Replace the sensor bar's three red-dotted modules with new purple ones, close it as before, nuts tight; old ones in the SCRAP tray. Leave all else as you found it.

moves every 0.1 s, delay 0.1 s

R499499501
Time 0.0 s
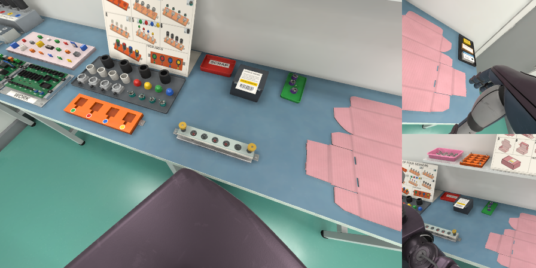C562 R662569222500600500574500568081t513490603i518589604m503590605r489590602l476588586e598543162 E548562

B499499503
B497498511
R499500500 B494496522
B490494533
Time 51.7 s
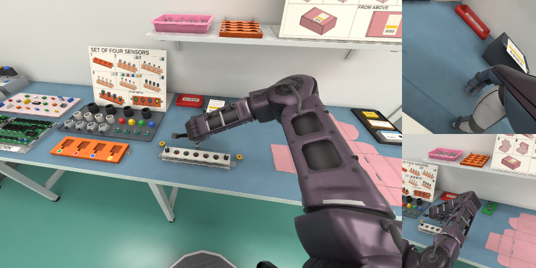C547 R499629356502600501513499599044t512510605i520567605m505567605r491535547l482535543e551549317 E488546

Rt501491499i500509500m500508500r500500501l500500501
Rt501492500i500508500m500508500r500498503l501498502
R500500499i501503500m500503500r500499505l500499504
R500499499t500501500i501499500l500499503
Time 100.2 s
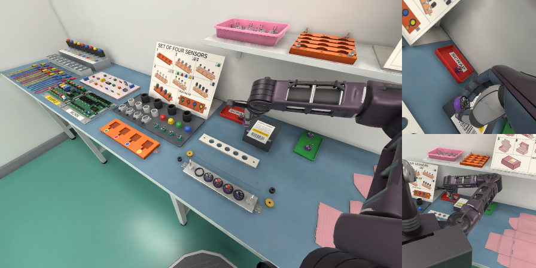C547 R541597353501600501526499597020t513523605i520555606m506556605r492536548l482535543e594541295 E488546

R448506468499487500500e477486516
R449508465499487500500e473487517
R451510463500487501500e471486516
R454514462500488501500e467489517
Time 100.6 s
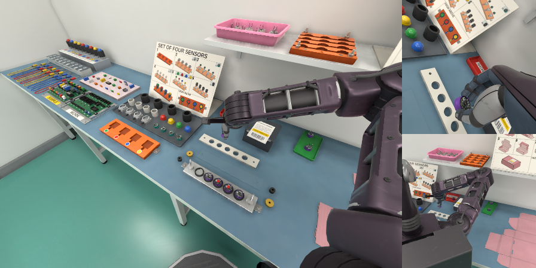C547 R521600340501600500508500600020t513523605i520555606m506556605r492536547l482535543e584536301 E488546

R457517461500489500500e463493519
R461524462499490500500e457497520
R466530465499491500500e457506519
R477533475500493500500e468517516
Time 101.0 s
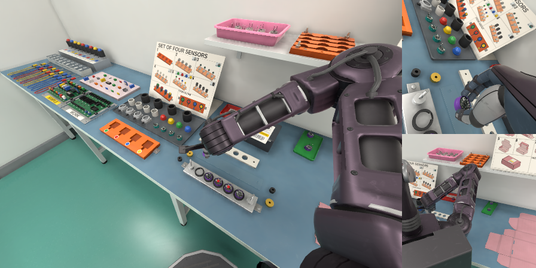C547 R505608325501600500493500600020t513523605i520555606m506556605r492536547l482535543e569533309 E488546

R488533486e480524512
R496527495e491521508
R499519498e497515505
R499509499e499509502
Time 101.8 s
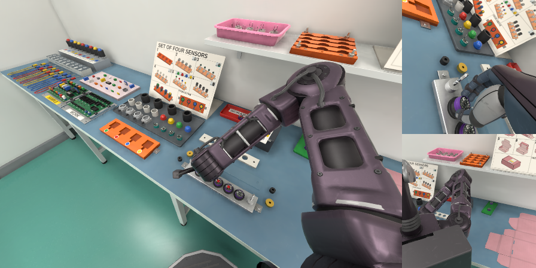C547 R501622320500600500488500599020t513523605i520555606m506556605r492536547l482535543e558542315 E488546

R498498499502500496500e486492501
R498497498505501491500e468484502
R497496497507502488500e458479502
R497496497506502489500e453477497
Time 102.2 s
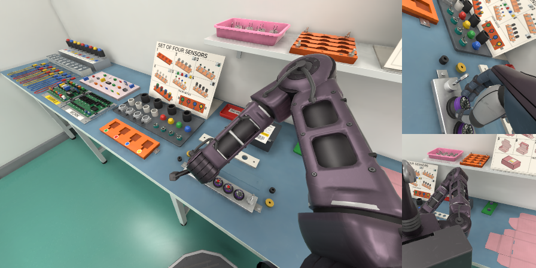C547 R500621319508600504489496599020t513523605i520555606m506556605r492536547l482535543e552539315 E488546

R498500498504501493500e466483497
R500504499e481492498
R500504499e491499499
Re498500500
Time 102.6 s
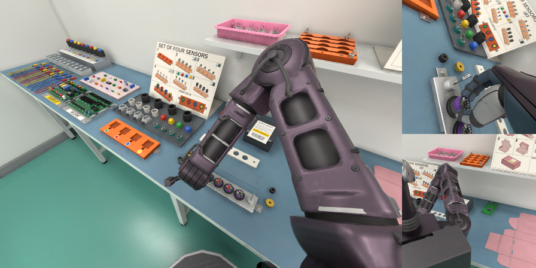C547 R501622319516598509490492599020t513523605i520555606m506556605r492536547l482535543e539533314 E488546

hold
hold
hold
R499502499500501500500
R499504499
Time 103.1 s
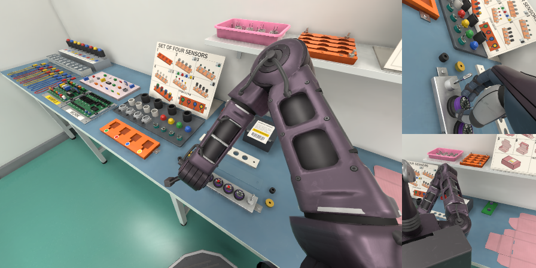C547 R500622319516598509490493599020t513523605i520555606m506556605r492536547l482535543e538533314 E488546

R499506499
R499506499
hold
hold
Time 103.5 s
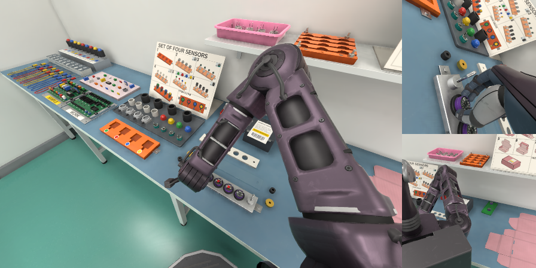C547 R500624319516598509491493599020t513523605i520555606m506556606r492536547l482535543e537535315 E488546

hold
R499500499t502507499i499495499
Rt501502500i500498500m500499500
Rt500499500i500501500m500501500
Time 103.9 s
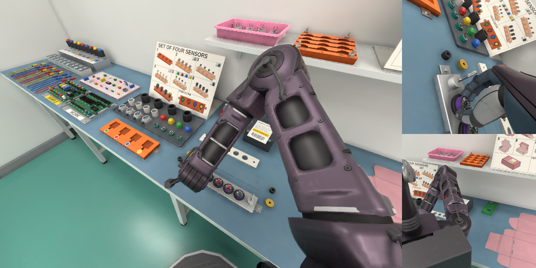C547 R500625319516598509491493599020t513523605i520555606m506556606r492536547l482535543e537535315 E488546

Rt500497500i500503500m500504500
Rt500495500i500505500m500506500
Rt500494500i500506500r500498502l500500501
R500493499t500497500r500499503l500499505
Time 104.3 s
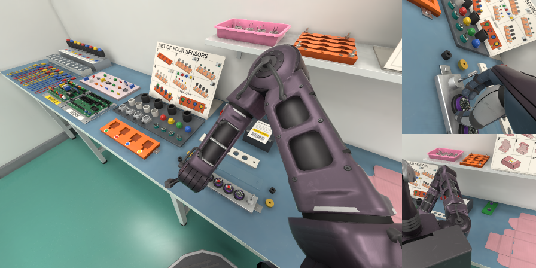C547 R500625319516598509491493599028t513519605i520559606m506561606r492536547l482535543e537535315 E488546

R501485499500498499500i500502500r500498506e503484495
R506478499498491499500l500499502e513471490
R512476498496482500500m500499500r500500503l500500501e530466486
R518479497494472501500i500499499r500500502l500500501e557476485
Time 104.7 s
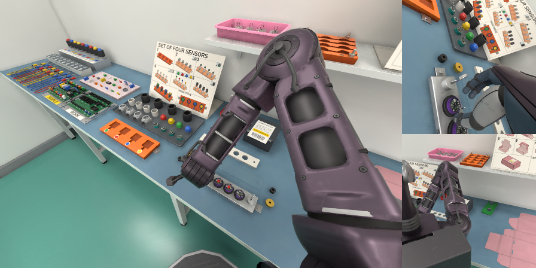C547 R502618319516598508482494598033t513517605i520562606m506562606r492534553l481533548e540529313 E488546

R521484495493466501500r500500502l501499502e579494483
R522489494493462501500l501499502e587508477
R522493493494462501500e580513471
R520496491495462501500e567515469
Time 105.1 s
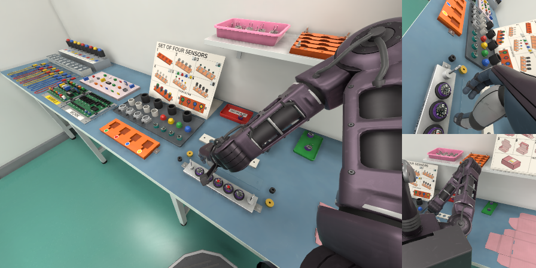C547 R510612317511599506439502580032t513517605i520561605m506561606r492534555l482532550e567524306 E488546

R518497489495463501500e556518469
R515499489495465502500e546520472
R513500489496468502500e532518478
R512502489497469502500e523515483
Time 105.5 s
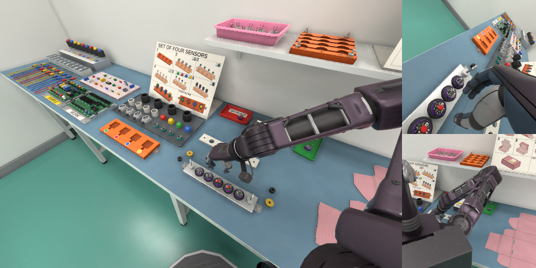C547 R517612313507600503409505542032t513517605i520561605m506561606r492534555l482532550e590531295 E488546

R512503488498468502500e518517486
R511505486498467502500e518525488
R510508483497466502500e515533492
R510513482497467502500e510535496
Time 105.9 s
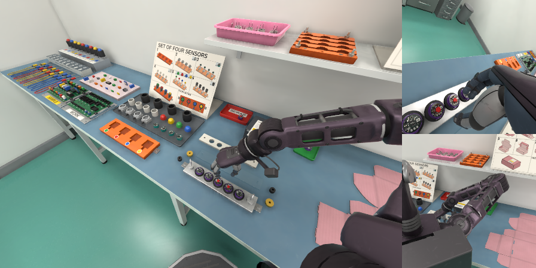C547 R522613309503600502400503499032t513517605i520561605m506561606r492534555l482532550e599539289 E488546

R508519486498475502500e505529499
R504523492499486502500e502521501
R501522496500494501500e500516502
R499518499e500514502
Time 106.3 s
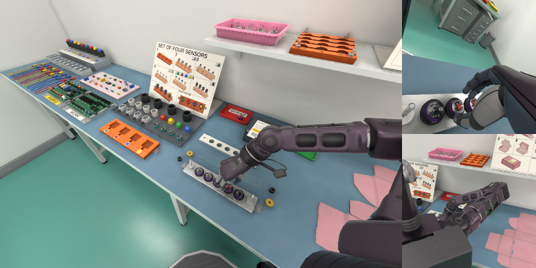C547 R525621304500600500405499470032t513517605i520561605m506561606r492534555l482532550e602551288 E488546

R499510499e500510500
hold
hold
hold
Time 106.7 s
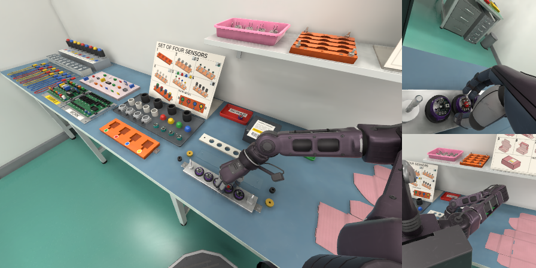C547 R525624304499600500405500469032t513517605i520561605m506561606r492534555l482532550e601554289 E488546

hold
R499500500t500506499i500496500m500494499
hold
Rm500494500
Rt500503500i500496500m499500500
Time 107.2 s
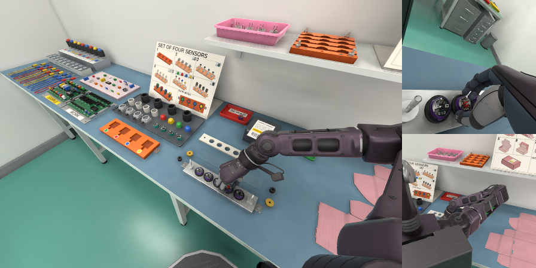C547 R525624304499600500405500469024t513521604i520558605m506558606r492534555l482532550e601554289 E488546

Rt500498500i500496500
Ri500496500m500500499
Rt500502500i499500500m500497499
Rt501507499i499498499m500495499r500500499l500501499
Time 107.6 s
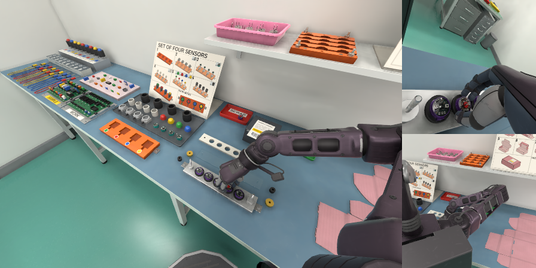C547 R525624304499600500405499469024t513520604i520555605m505558605r492534555l482532550e601554289 E488546

R500497499r500500497l500500498
R500490499t500506499
R500480504500503499500l501500498
R501470512500507500500i500497500r500500498l501500498
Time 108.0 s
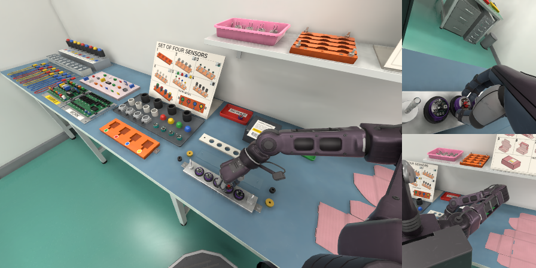C547 R525622304500600500405500469020t513523604i520555605m505556605r492534553l482533548e602554288 E488546

R504466525501514500500r500500498
R507468540501522500500m500497499r500500498l500500498
R509474551501528500500
R510480557501532500500t501507499i499496499r500501499l500501499e498490502
